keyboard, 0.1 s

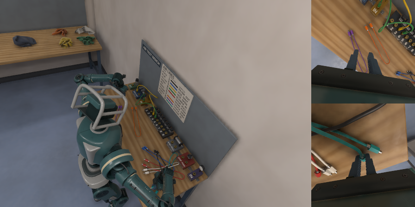R 158 1321 512, -30 95 -5, 18 0 -98, 14. L -135 1060 1137, 15 96 24, 85 0 -53, 27. Base. Camera 1344, 9 70 71, 99 -13 0

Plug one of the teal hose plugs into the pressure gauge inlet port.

R> d1 r11 x14
